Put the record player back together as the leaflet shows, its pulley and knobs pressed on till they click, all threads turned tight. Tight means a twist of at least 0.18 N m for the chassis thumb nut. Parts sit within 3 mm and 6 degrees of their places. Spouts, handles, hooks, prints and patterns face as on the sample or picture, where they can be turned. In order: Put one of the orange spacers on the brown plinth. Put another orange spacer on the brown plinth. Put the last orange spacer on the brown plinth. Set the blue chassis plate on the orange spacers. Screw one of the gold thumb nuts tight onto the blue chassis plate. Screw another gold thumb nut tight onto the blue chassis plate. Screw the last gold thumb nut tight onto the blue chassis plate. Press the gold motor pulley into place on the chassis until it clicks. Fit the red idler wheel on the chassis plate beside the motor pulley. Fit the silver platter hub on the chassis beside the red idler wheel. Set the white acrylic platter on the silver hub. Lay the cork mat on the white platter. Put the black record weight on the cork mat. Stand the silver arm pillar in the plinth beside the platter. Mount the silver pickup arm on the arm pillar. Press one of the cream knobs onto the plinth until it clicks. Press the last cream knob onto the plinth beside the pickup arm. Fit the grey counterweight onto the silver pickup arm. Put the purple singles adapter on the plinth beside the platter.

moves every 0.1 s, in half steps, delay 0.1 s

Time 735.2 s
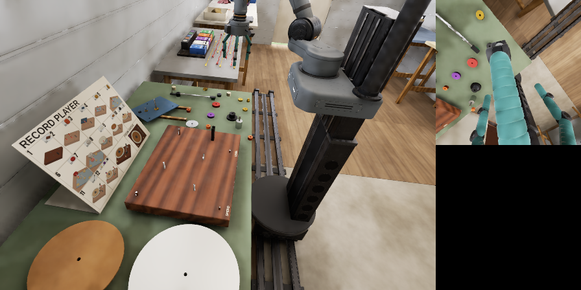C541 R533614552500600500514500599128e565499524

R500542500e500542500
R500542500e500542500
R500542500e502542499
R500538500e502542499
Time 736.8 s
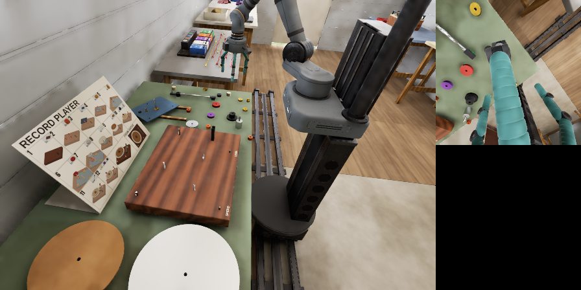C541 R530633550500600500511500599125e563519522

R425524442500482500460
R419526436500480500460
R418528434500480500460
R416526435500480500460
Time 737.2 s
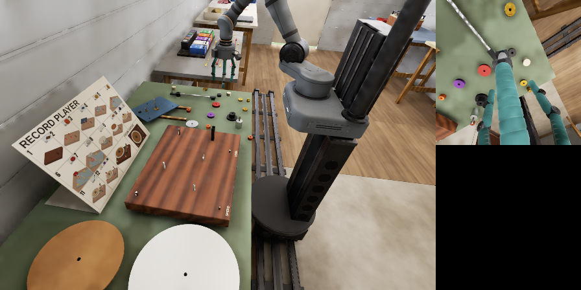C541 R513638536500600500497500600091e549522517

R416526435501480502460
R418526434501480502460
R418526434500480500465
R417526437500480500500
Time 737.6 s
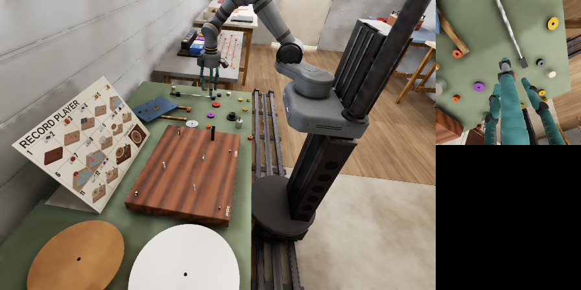C541 R495644522501600500482500598055e534529509

R417526437501480502500
R419526436499480503500
R422526439499480503500
R437520451501484502500
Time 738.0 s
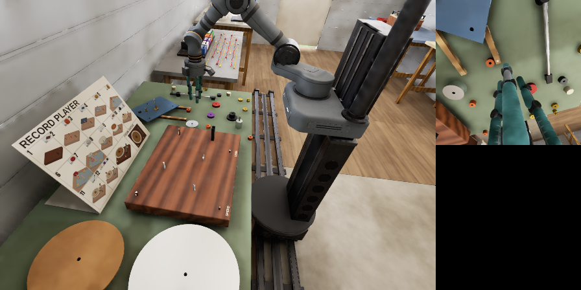C541 R480649510501600500469500595038e524535502

R457514465501490502500
R479506484
R495502498499498503500
hold
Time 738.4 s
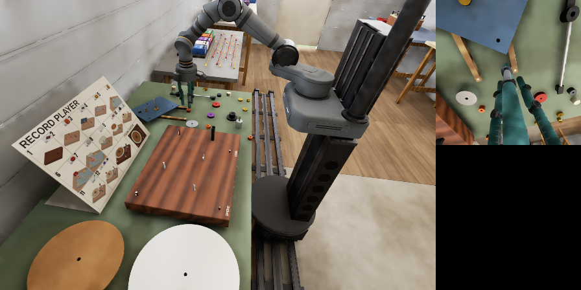C541 R472651504500600500463500593038e517540496

hold
R504510499500500500500
R509520497
R509532497
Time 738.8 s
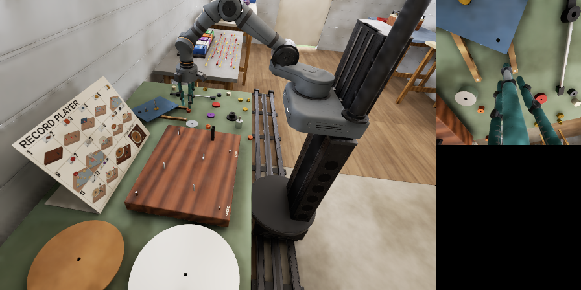C541 R473653504500600500463500593038e517541497

R504538499
R499532498
R499518498500500500462
R496508500
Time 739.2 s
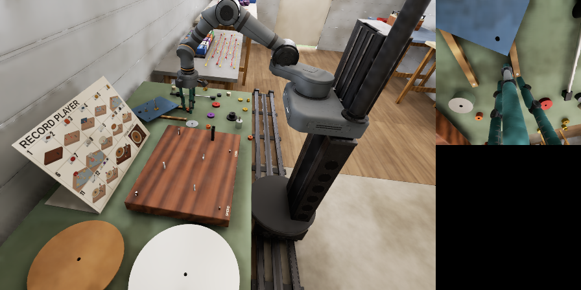C541 R473660503500600500463500593038e515544497

R494504502
R492504501
hold
R485502495
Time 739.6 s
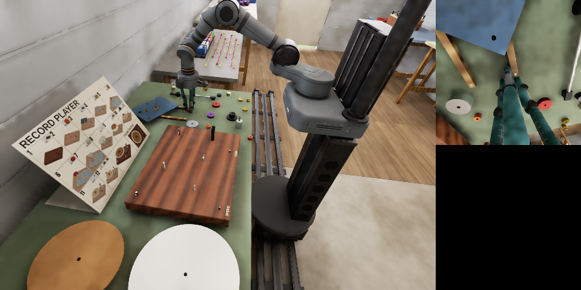C541 R474660504501600500464500593023e514545497

hold
hold
hold
R483482494
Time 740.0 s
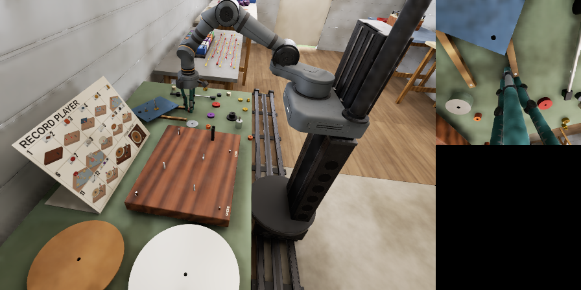C541 R474660504502600500464501593021e514545497

R484460491
R486434486507500506500
R504424460503506501500
R509442426503508501500
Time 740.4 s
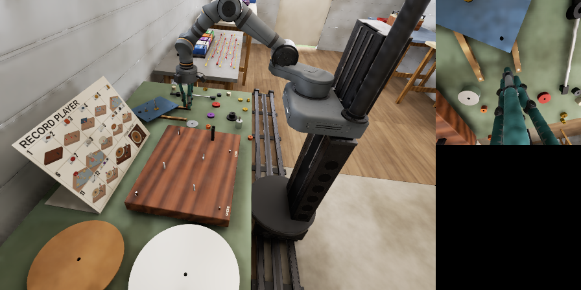C541 R472648499500600499465501594019e518537494

R509470403502508499500
R509486392499508498500
R511490391499508498500e505490438
R512490393500508500500
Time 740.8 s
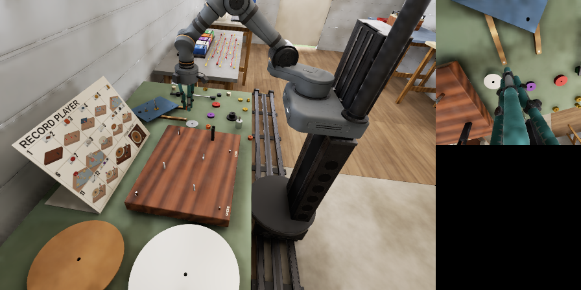C541 R474644480500600500470500595019e520532483

R512490393500508500500
R510492394497508499500
R510492394497508499500
R510490394500508500500
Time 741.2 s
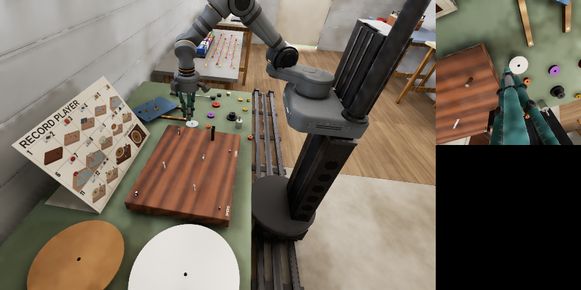C541 R477641454500600500477500597019e521530466

R510490394500508500500
R509492392498508501500
R510492394498508501500
R510490394500508500500
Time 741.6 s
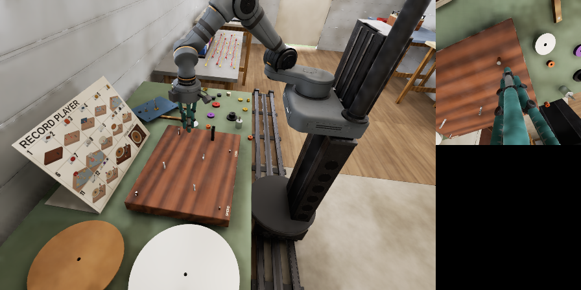C541 R479639431500600500483500599019e522530452

R512490393500508500500
R509492392500508500500
R510492394498508501500
R508492395498508501500
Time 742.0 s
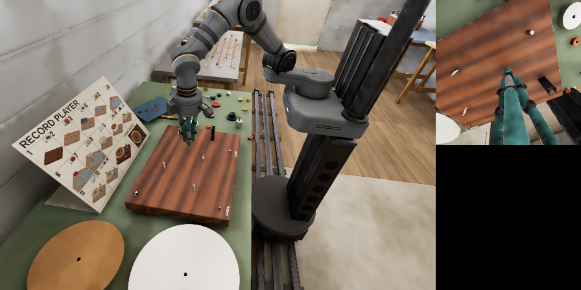C541 R481637408500600500489500599019e522532437

R509490392498508501500
R510490394500508500500
R510492394500508500500
R510492394499508503500
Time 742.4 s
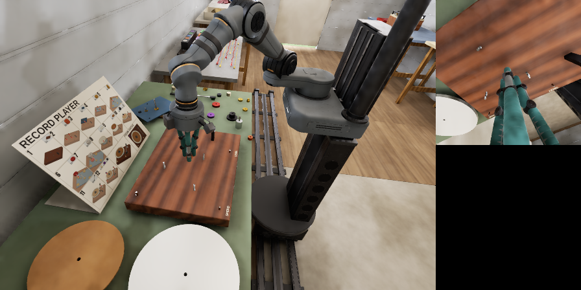C541 R484635385501600500495500600019e523537421

R509492398499508503500
R507492421
R504496447500504500500
R499498475
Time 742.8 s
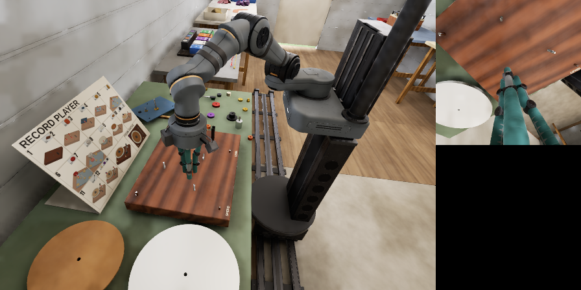C541 R485634367500600501500499600019e524542408

hold
R500500500498500501500
hold
hold
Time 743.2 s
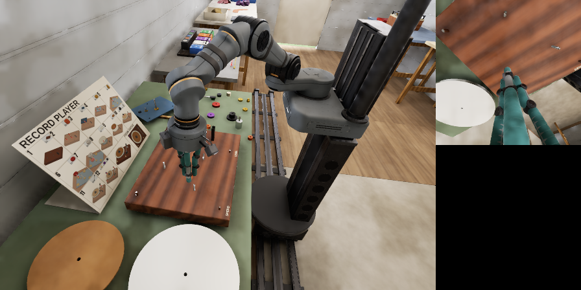C541 R485634366500600500500500600019e524543407

R512506491
R520510484
R520512484
R515512488
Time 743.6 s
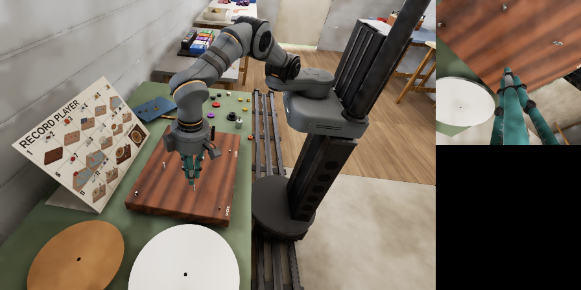C541 R488635364500600500500500600019e526543406

R507512495
R502512499e496514501
R500514500e497512503
R500514500
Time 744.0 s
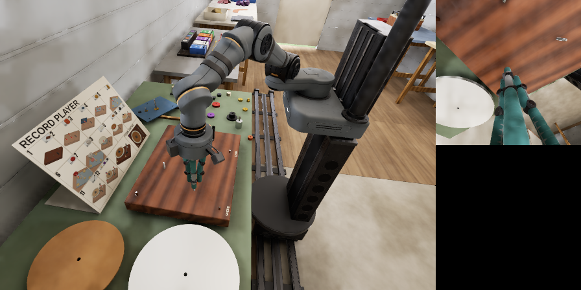C541 R489638363500600500500500600019e526545406

R500514500
R500512500
R500508500
hold
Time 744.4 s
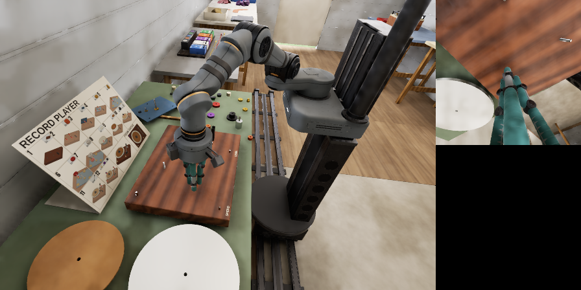C541 R489641363500600500500500600019e525546405

hold
hold
R500512500
R500526500
R500530500
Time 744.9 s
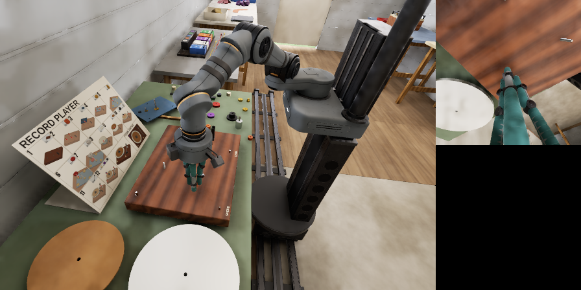C541 R489643363500600500500500600019e525547405

R500524500
R500512500
hold
hold
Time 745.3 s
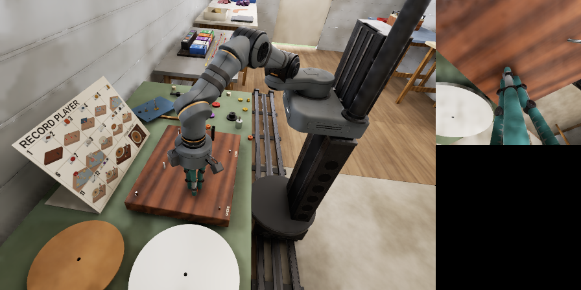C541 R489646363500600500500500600019e524549404

R500500500500500500512
hold
hold
hold
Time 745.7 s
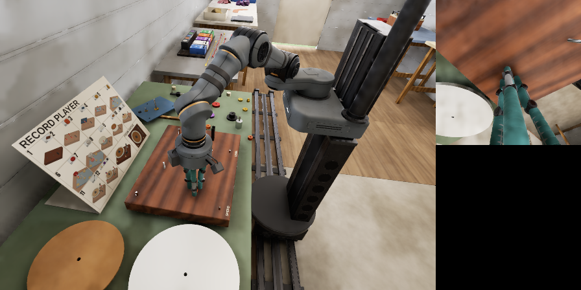C541 R490646363500600500500500600030e524549405

hold
hold
hold
R500480500
R502458506
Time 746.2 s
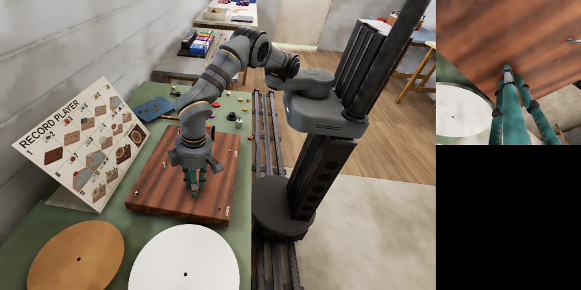C541 R489645363500600500500500600032e525548405

R519440527
R535438553502500499506
R549460576
R558490587
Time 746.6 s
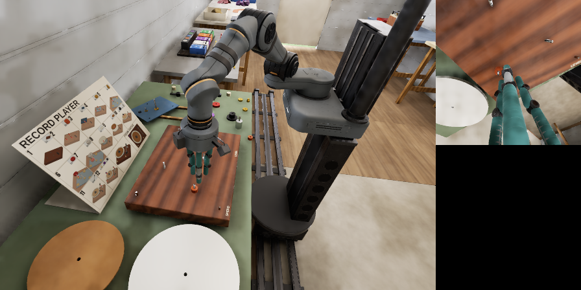C541 R496634373499600500500500600036e530536415

R564508592
R564512592
R562512592
R562510592
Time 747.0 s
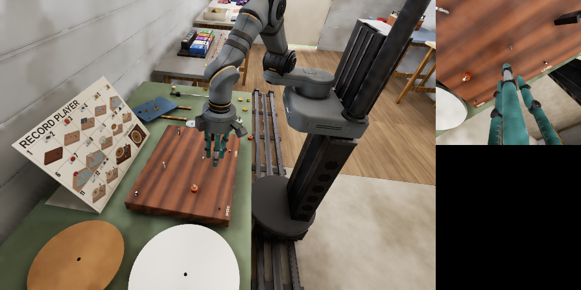C541 R509636392499600500500500600037e538526430

R562510592499500498500
R562510592
R562512592
R562512592
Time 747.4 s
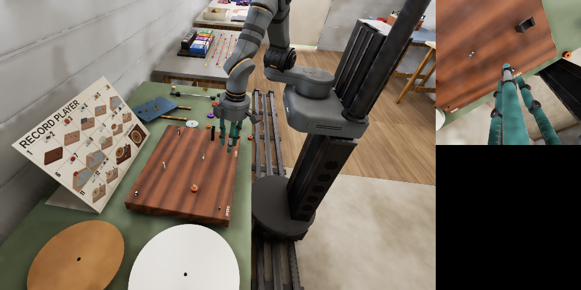C541 R522638412499600499500501600038e546519444

R561512590e534484558
R562512592e534488558
R562512592e538492556
R561516590e544498561
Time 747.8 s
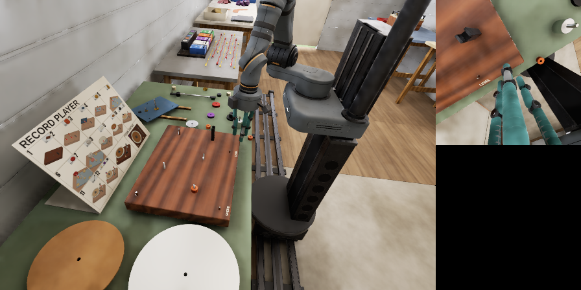C541 R536641432499600499500501600037e554516457

R557526585e540512551
R554536578e530518534
R540540556e517522517
R523538532e506524504
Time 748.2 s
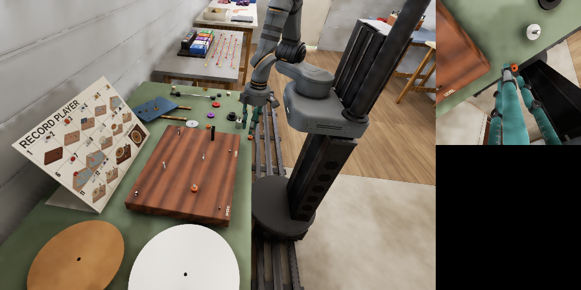C541 R546647447499600499500501600038e560518464

R509522514
hold
hold
R501510497
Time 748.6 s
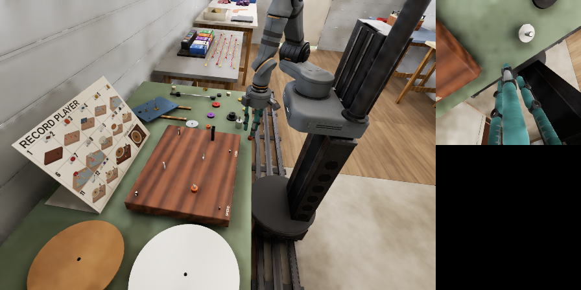C541 R548651450499600499500501600037e561521464

R503522497e496518489
R503534497e494530485
R503538497e489532481
R501532497e490526484
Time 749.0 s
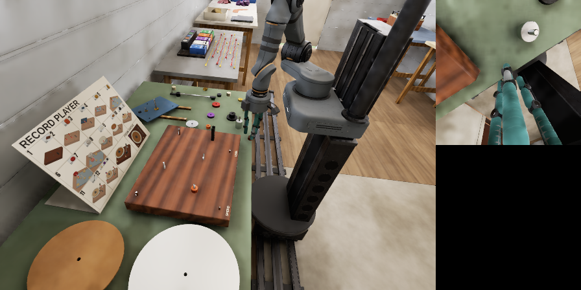C541 R548658449500600500500500600038e559527461

R499520498500500500462e495514491
R500508500
hold
hold
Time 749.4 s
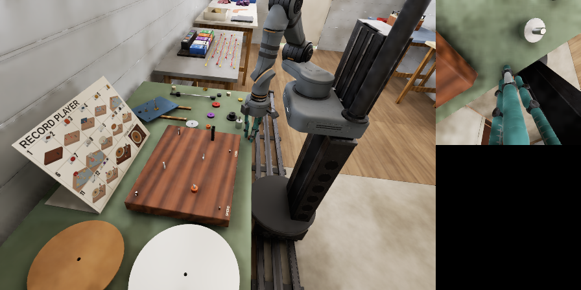C541 R548660449500600500500500600022e558529459

hold
R500500500
hold
R500498500
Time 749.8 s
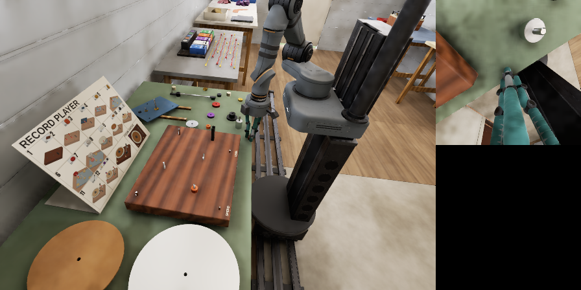C541 R548660449500600500500500600020e558529459

R497478499
R494454496
R484428485
R468416471500502500500
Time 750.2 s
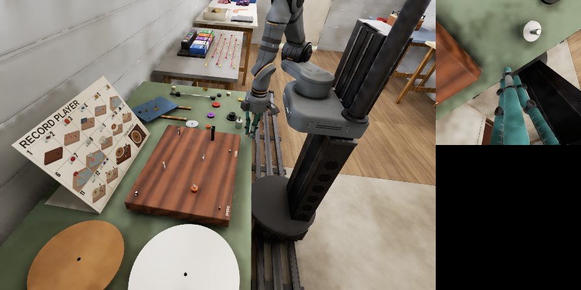C541 R547651448499600499500501600019e562522464

R444432452
R424460434
R413478426
R412484424501502502500
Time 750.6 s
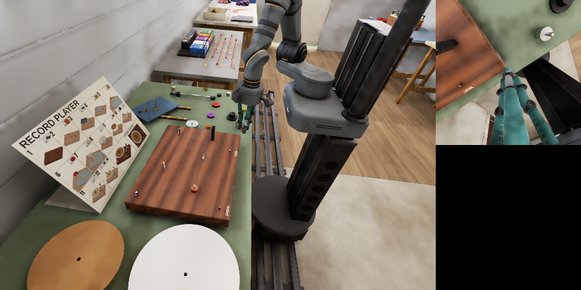C541 R532640435500600500501500600019e557520462

R412484424501502502500
R414484423
R412484424499502503500
R412484424
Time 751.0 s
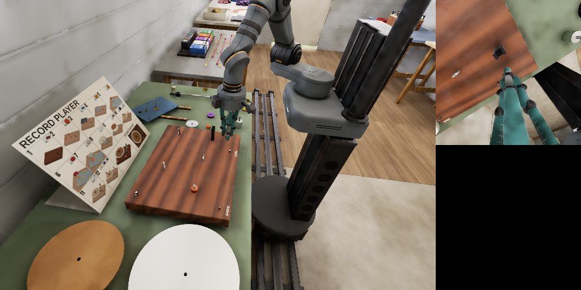C541 R513637419501600500503500600019e544525452

R415486425
R415488427
R434492441499502503500
R453496460
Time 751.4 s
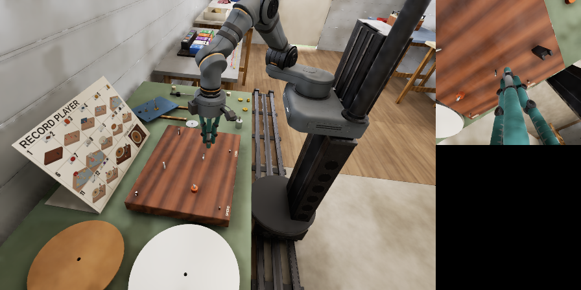C541 R497634404501600500504500600019e533532441

R478498480
R492500495
R497500499
hold
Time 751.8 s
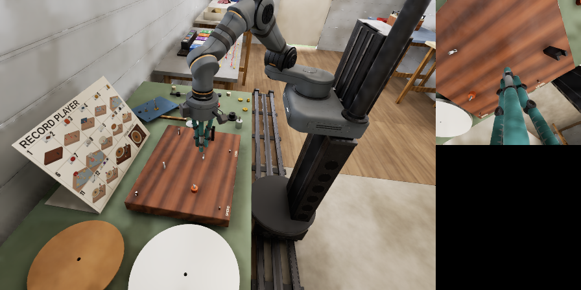C541 R493634401499600499504501600019e531533439

hold
R507504495
R512508491
R512512491
R508512493
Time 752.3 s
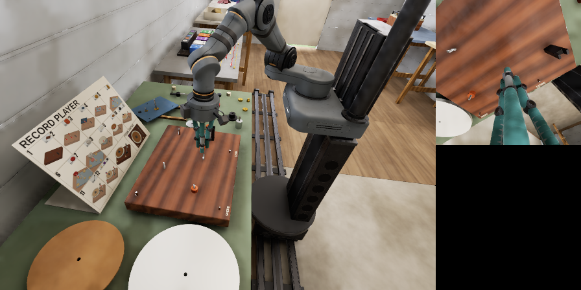C541 R495635400499600499504501600019e532534438

R505512496
R502514499
R500514500
R500514500
